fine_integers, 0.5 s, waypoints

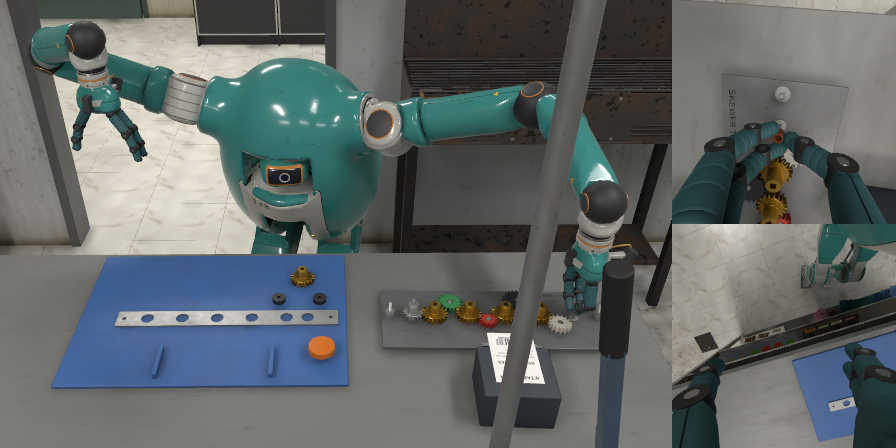R 301 -319 211, 0 0 -100, 0 100 0, 126, tips 0 -75 146, 12 74 147, -12 74 147. L 381 660 53, -5 1 -100, 96 29 -5, 0, tips 0 7 145, 12 -13 147, -12 -4 146. Base. Camera 1438 471 902, -80 -21 -56, -25 97 0
30071,-31923,21074,-3,31380,-17,12610,0,-7490,14558,1151,7368,14672,-1152,7367,14672,38085,66028,5330,-18484,-24856,381,0,0,738,14510,1151,-1349,14687,-1151,-369,14625,0,0,0

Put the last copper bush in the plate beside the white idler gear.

30083,-31918,21076,-1,31380,-17,12610,0,-7487,14560,1152,7361,14675,-1152,7360,14675,38038,66049,3965,-18391,-24734,581,0,0,693,14466,1151,-1213,14575,-1152,-326,14608,1,6,1
